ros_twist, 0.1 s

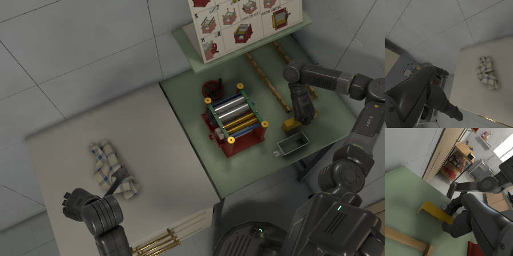R 158 -545 79, -2 1 -100, -80 60 2, 22, tips 15 29 124, 23 66 125, 6 65 126, -10 40 60, -21 40 54. L 595 153 387, 0 0 -100, -100 0 0, 96, tips 15 12 123, 21 -106 124, 4 -106 125, -13 -107 122, -28 -104 102. Base. Camera 234 188 1329, 22 -36 -91, -89 -45 -3

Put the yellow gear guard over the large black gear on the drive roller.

right_twist: {linear: {x: 0.000, y: 0.000, z: 0.000}, angular: {x: 0.00, y: 0.00, z: 0.00}}
right_gripper: {position: 0.007}
right_thumb: {thumb_x: 0.000, thumb_y: 0.000, thumb_z: 0.000}
right_index: {index_x: 0.000, index_y: 0.000, index_z: 0.000}
right_middle: {middle_x: 0.000, middle_y: 0.000, middle_z: 0.000}
right_ring: {ring_x: 0.001, ring_y: 0.006, ring_z: -0.013}
right_little: {little_x: -0.004, little_y: 0.011, little_z: -0.016}
left_twist: {linear: {x: 0.000, y: 0.000, z: 0.000}, angular: {x: 0.00, y: 0.00, z: 0.00}}
left_gripper: {position: 0.096}
left_thumb: {thumb_x: 0.000, thumb_y: 0.000, thumb_z: 0.000}
left_index: {index_x: 0.000, index_y: 0.000, index_z: 0.000}
left_middle: {middle_x: 0.000, middle_y: 0.000, middle_z: 0.000}
left_ring: {ring_x: 0.000, ring_y: 0.000, ring_z: 0.000}
left_little: {little_x: 0.000, little_y: 0.000, little_z: 0.000}
cmd_vel: {linear: {x: 0.000, y: 0.000}, angular: {z: 0.00}}
